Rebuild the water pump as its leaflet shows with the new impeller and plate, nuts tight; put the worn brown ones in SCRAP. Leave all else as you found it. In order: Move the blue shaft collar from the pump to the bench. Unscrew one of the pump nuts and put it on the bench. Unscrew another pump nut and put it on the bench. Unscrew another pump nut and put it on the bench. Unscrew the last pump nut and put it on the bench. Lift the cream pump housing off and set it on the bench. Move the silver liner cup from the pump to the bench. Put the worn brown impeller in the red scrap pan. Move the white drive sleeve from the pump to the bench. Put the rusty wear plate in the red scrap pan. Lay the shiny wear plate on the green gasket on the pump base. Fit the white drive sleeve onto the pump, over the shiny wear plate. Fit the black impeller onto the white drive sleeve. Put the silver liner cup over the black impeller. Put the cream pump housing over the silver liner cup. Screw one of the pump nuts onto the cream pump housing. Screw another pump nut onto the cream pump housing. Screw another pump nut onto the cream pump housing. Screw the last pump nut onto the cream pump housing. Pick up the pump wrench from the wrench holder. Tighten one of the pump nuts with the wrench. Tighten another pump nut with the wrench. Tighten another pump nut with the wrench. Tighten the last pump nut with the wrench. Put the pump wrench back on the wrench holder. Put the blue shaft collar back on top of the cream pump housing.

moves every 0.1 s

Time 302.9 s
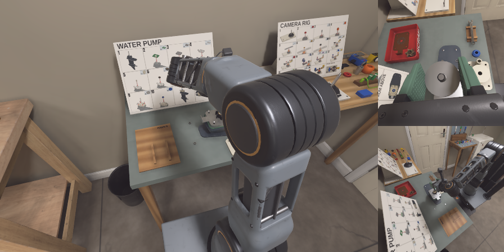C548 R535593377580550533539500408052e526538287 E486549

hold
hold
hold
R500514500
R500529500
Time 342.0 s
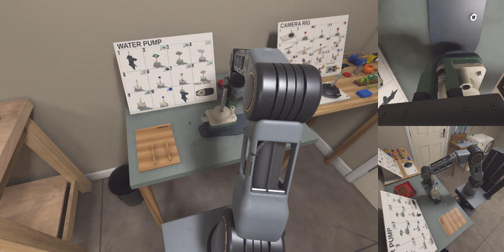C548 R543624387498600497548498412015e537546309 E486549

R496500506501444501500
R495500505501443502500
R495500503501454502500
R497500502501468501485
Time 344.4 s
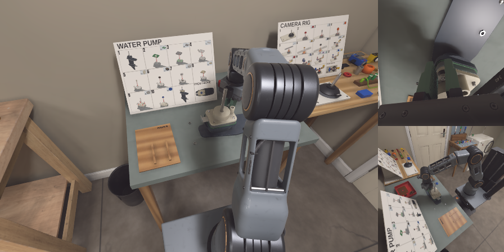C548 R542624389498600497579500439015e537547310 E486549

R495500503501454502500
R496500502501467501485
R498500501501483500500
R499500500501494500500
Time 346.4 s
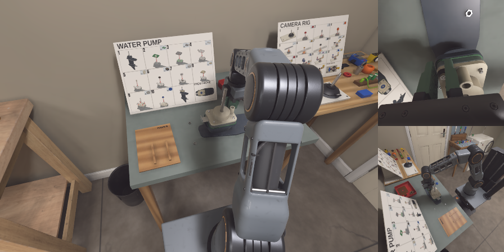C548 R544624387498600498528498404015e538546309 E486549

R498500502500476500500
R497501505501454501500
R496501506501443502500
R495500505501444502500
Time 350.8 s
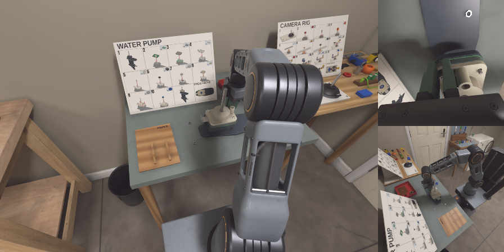C548 R544624387498600497527498404009e538546309 E486549

hold
hold
R500500501500499500510
R500500501500499500506
hold
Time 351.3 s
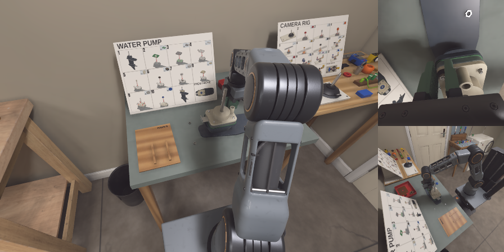C548 R544624387498600497527498404018e538546309 E486549

hold
R499500501500487501500
R498500503501465501500
R496500505501448501500
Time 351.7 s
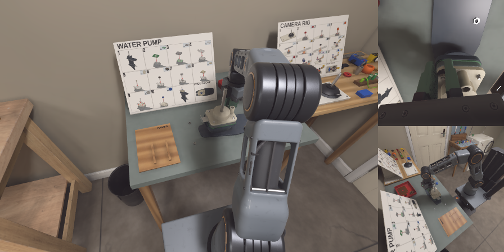C548 R543624388498600497557499418015e537547310 E486549

R495500505501442501500
R495500504501448502500
R496500503501460501500
R497500501501475501485
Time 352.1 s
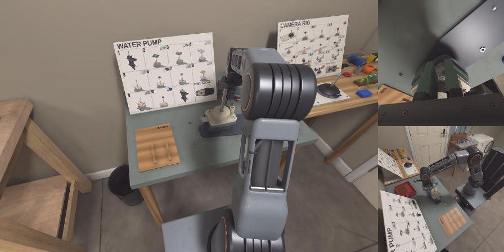C548 R541624389498600497596501471015e537548311 E486549

hold
R500500500500498500500
R500500500500500500500
hold
hold
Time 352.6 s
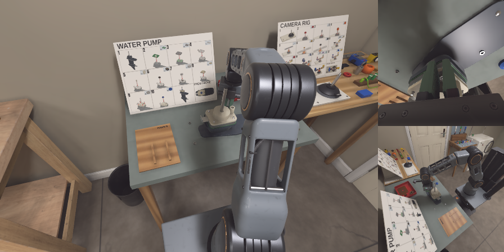C548 R541625389498600497597501476009e537547311 E486549

R502500500500513500500
R504500498499535499500
R506500497499552498500
R505500495498558498500
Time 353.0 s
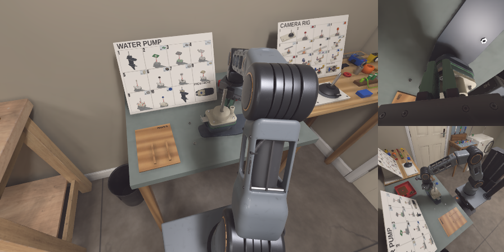C548 R542625388498600498578500437009e537547310 E486549

R504499495498552498500
R502499496499540499500
R501499498499524499510
R500499499500511500506
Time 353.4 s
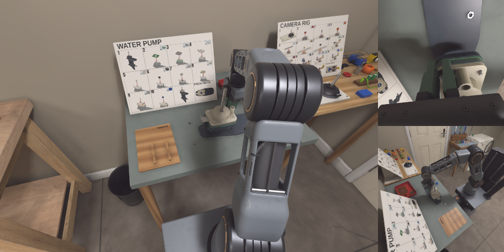C548 R544625387498600497530498405009e537546309 E486549

R500499500500503500500
hold
hold
hold
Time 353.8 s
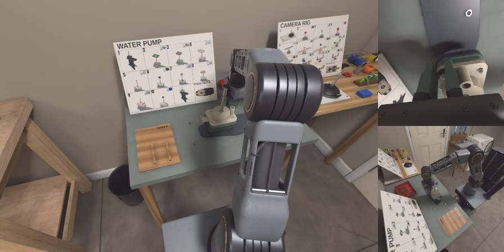C548 R544624387498600497527498404015e537546309 E486549

R499501501500487500500
R498501504501464501500
R497500506501447502500
R495500506501442502500
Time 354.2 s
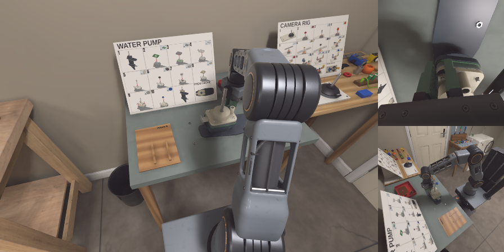C548 R543624388498600497565499424015e537547310 E486549

R495500504501448501500
R496500502501461501500
R497500501501476501485
R498500501501489500500
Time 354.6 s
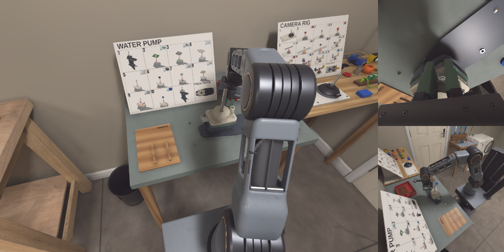C548 R541625389498600497596501473015e537548311 E486549

R499500500500497500500
hold
hold
hold
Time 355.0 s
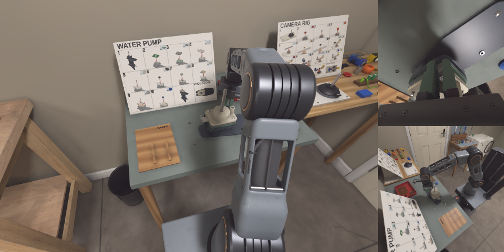C548 R541625389498600497597501476009e537548311 E486549

R502500499500513500500
R504500498499535499500
R505500496499552499500
R505500495498558498500
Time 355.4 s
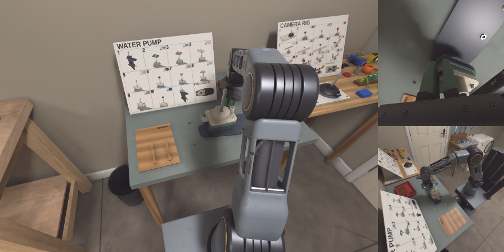C548 R543625388498600498571500429009e537547310 E486549

R504499495498552498500
R502499496499540499500
R501499497500525499510
R500499499500511500506
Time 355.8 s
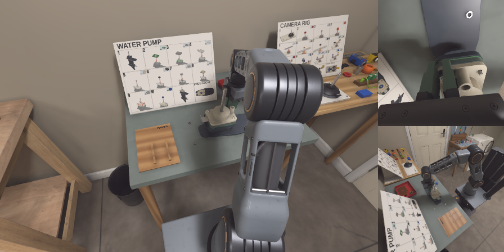C548 R544625387498600498528498404009e537546309 E486549

hold
hold
hold
hold
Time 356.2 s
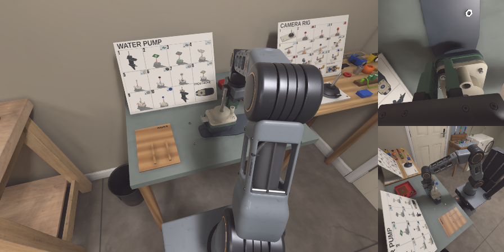C548 R544624387498600498527498404015e538546309 E486549

R499500501500487500500
R498501504500464501500
R496501506501447501500
R495501506502442501500
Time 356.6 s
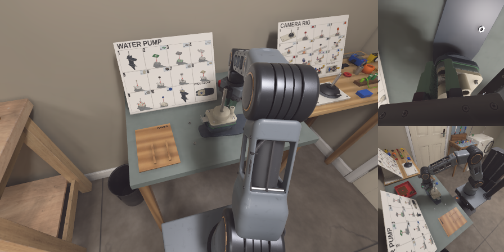C548 R542625388498600497573500432015e537547310 E486549

R495499504502448501500
R496499502501461501500
R497500501500476501485
R499500500500489501500
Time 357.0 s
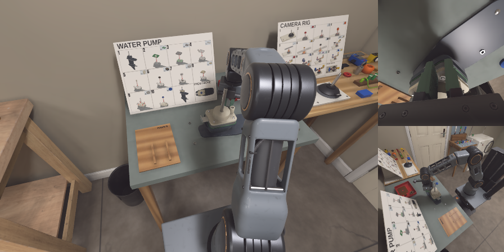C548 R541625389498600497597501475015e537547311 E486549

R500500500
hold
hold
hold
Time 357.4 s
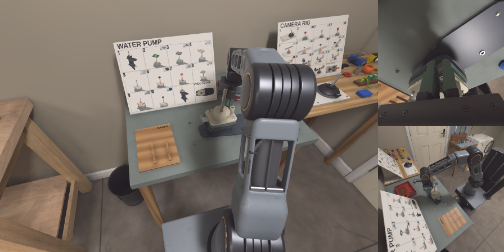C548 R541625389497600497597502476009e537548311 E486549

R502500499500513499500
R504500498499536499500
R506500496498552499500
R505500495498558498500
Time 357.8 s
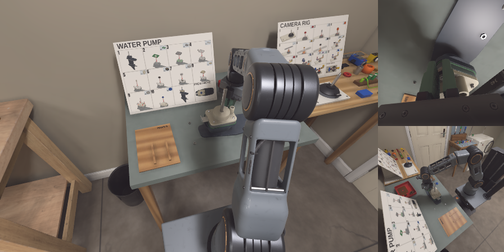C548 R543625388497600497571500429009e537547310 E486549

R504500495498552498500
R502500496499540499500
R501500498499524499510
R500500499499510499506
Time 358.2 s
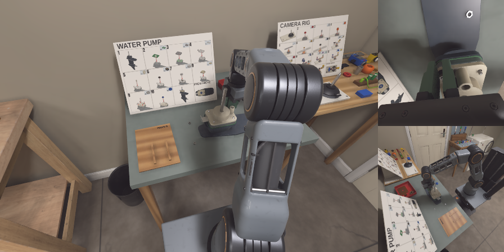C548 R544625387498600497528498404009e538546309 E486549

hold
R500500501500500500500
hold
hold
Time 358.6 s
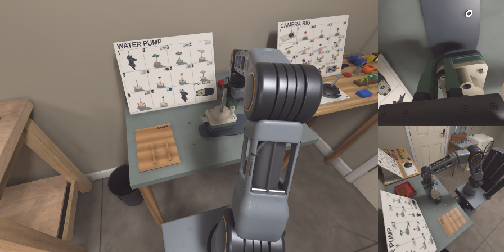C548 R544625387498600497527498404015e537546309 E486549

R499500501500487500500
R498500504501464501500
R496500505501448502500
R495500505501442502500
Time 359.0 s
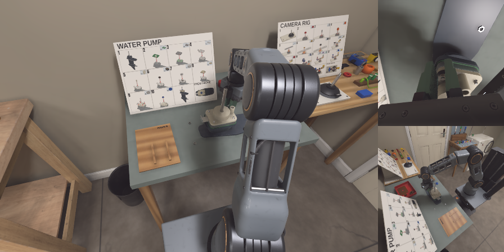C548 R543625388498600497573500431015e537547310 E486549

R495500504501448501500
R496500502501460501500
R497500501501476501485
R498500501501490501500
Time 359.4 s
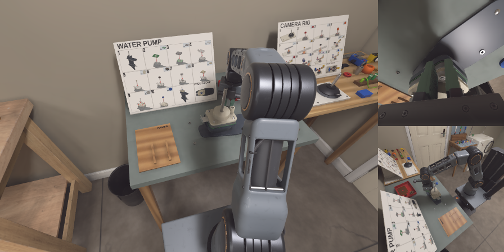C548 R541625389498600497597501475015e537548311 E486549

R499500500500497500500
hold
hold
hold
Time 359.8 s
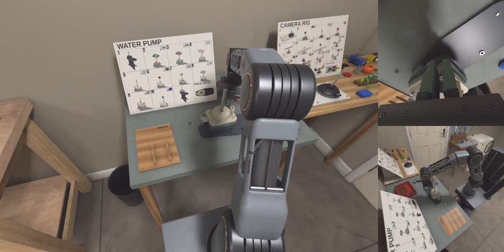C548 R541625389498600497597501476009e537548311 E486549

R502500500500513500500
R504500498500536499500
R506500497499553499500
R505500495498558498500
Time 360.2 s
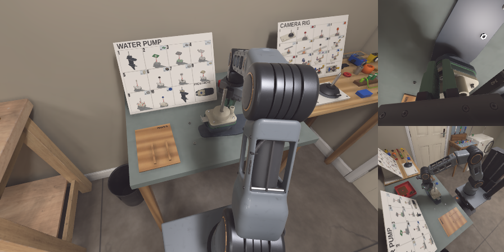C548 R543625388497600498570500429009e537547311 E486549

R504499495498552498500
R502499496499539499500
R501499498499524499500
R500499499500511500500
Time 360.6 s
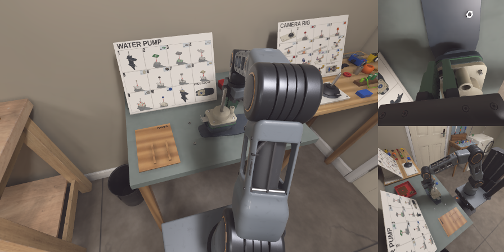C548 R544625387498600497528498404009e537546309 E486549

R500499500500503500500
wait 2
R500499501500500500510
R500499501500500500506
hold
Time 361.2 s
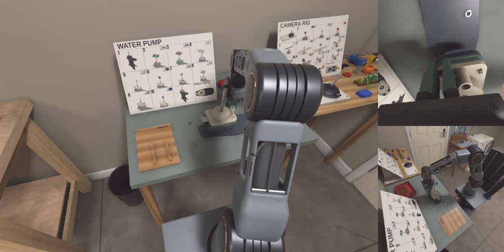C548 R544625387498600497527498404009e538546309 E486549

hold
hold
hold
R499501501500487500500
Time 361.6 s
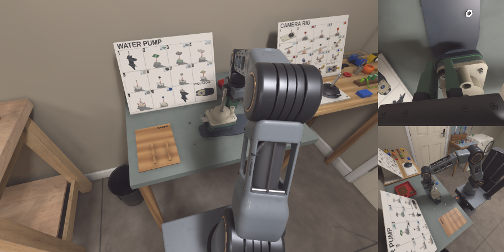C548 R544624387498600497529498404015e538546309 E486549

R498501504501464501500
R496501505501448502500
R495500505501442502500
R495500504501448501500
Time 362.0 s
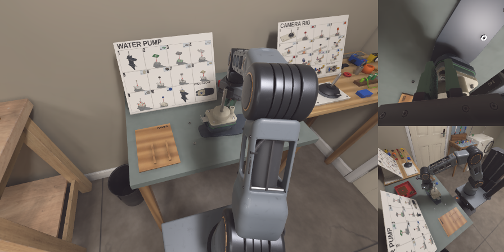C548 R542625389498600497585500448015e537547311 E486549

R496500502501461501500
R497500501501476501485
R499499500501489500500
R500500500500497500500
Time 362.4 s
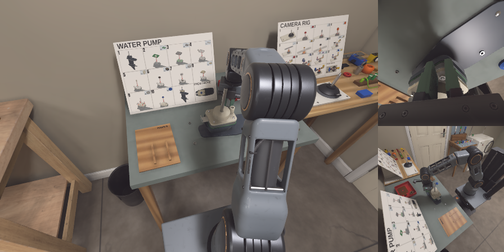C548 R541625389498600498597501476012e537547311 E486549

R500500500
hold
hold
R502500500500513500500
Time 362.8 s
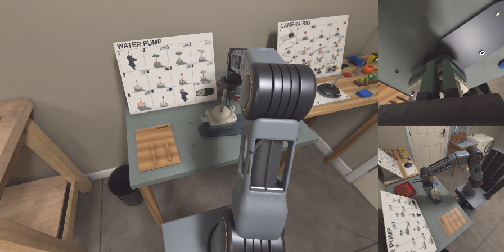C548 R541625389498600497597501474009e537548311 E486549

R504500498499536499500
R506500497499552498500
R505500495499558498500
R504500495499552498500
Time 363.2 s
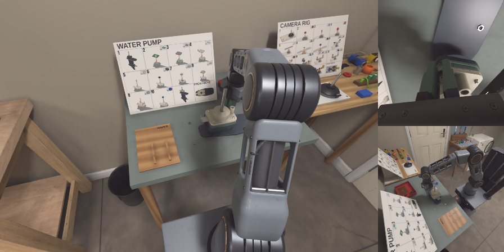C548 R543625388498600498554500416009e537547310 E486549

R502500496499539499500
R501500498499524499510
R500500499499511500506
hold
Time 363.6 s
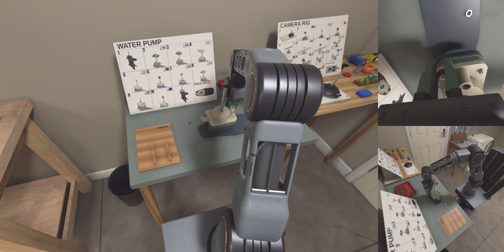C548 R544625387498600498527498404018e538546309 E486549

hold
R500500501500487500500
R498500504501464501500
R496500506501447501500
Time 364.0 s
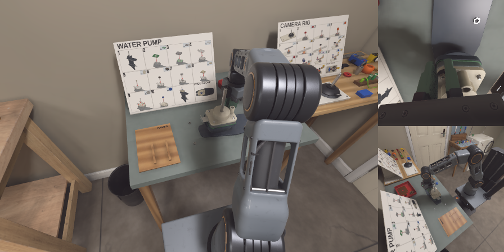C548 R543625388498600497557499418015e537547310 E486549

R495500505501442501500
R495500504501448501500
R496500502501460501500
R497500501501476501485
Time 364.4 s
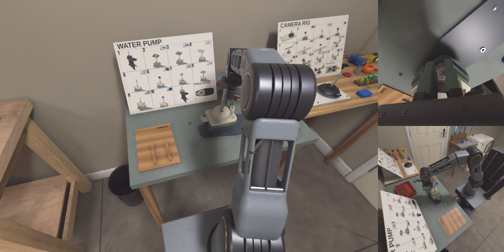C548 R541625389498600497596501471015e537548311 E486549

R499500500500490501500
R500500500500497500500
hold
hold
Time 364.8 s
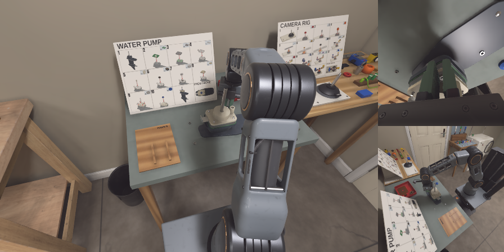C548 R541625389498600497597501476009e537548311 E486549

hold
hold
hold
R502500499500513500500
R504500498499536499500
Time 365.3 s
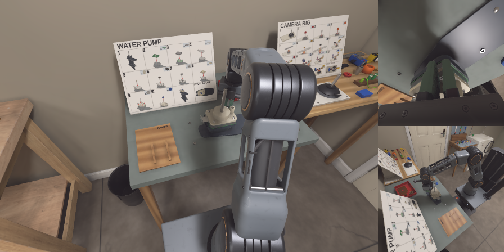C548 R542625389498600498593501463009e537547311 E486549

R506500496499553499500
R505500495499558499500
R504500495498551499500
R502500496498539499500
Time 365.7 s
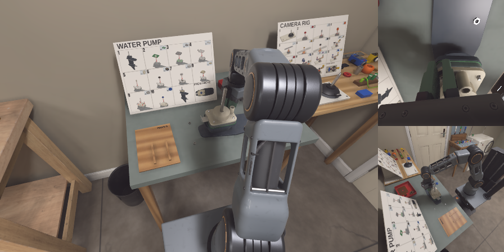C548 R543625387497600497542499409009e537547310 E486549

R501499498499525499510
R500499499500511499506
hold
hold
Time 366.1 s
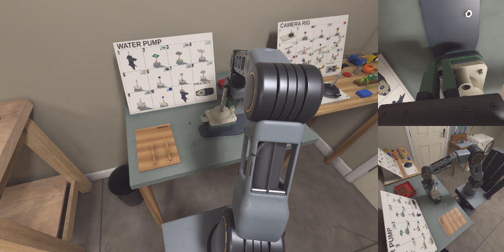C548 R544625387498600498527498404010e537546309 E486549

hold
hold
R500501502500487500500
R498501504500465501500
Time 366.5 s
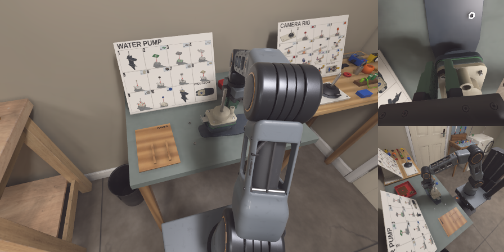C548 R543625387498600498540498408015e537546309 E486549

R496501505501448501500
R495500505501442502500
R495499504501448502500
R496500503501460501500
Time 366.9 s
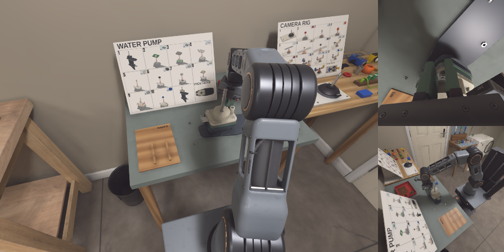C548 R541625389498600497592501461015e537548311 E486549

R497500501501475501485
hold
R500500500500498500500
hold
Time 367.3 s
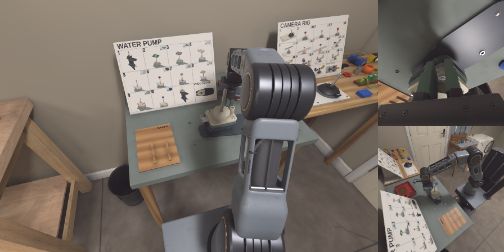C548 R541625389498600497597501475011e537548311 E486549

hold
hold
R502500499500513500500
R504500498499535499500
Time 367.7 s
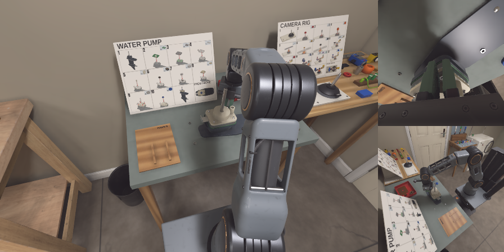C548 R542625389498600497593501463009e537548311 E486549

R506500496499552498500
R505500495498558498500
R504500495498552499500
R502500496499539499500
